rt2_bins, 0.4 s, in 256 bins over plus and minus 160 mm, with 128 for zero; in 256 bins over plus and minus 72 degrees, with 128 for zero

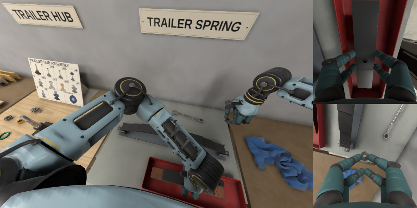R 472 -269 191, 0 0 -100, 96 28 0, 12, tips 19 -14 130, 19 14 131, -19 5 127, -19 -7 128. L 202 -105 58, -1 0 -100, -100 0 1, 39, tips 19 28 131, 19 -27 131, -19 -27 131, -19 28 131. Base. Camera 129 16 611, 63 15 -76, 23 -97 0

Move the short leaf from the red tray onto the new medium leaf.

0 128 128 128 128 128 128 255 128 128 128 128 129 128 128 128 128 128 128 128 169 152 180 128 128 128 201 128 128 128 128 128 128 128 128 128 128 128 128 128 128 128
